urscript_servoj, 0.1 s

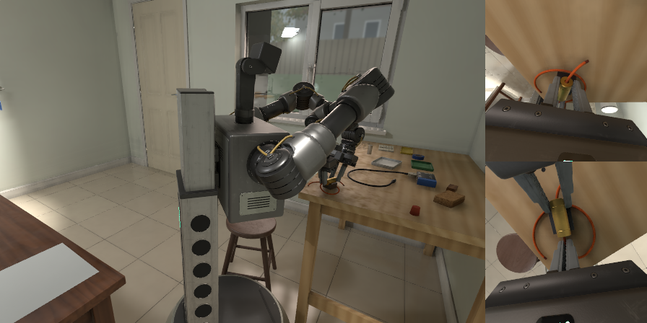R joints 125 -9 -111 112 -57 8 13, 431 55 38, 25 8 -97, 30 -95 0, 3. L joints 116 6 -124 83 -60 52 5, 505 78 39, -37 -12 -92, 30 -95 0, 25. Torso joints 523. Base. Camera -201 -798 459, 28 90 -32, 96 -29 3
servoj([2.1764, -0.1572, -1.9359, 1.9539, -0.9872, 0.1359, 0.2354]) # right
rq_move(247) # right
servoj([2.0245, 0.1085, -2.1688, 1.4475, -1.0418, 0.9129, 0.0872]) # left
rq_move(198) # left
set_torso([0.523])
set_base([0.000, 0.000, 0.0000])

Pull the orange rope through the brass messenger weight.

servoj([2.1759, -0.1576, -1.9362, 1.9529, -0.9872, 0.1361, 0.2349]) # right
rq_move(154) # right
rq_move(254) # left
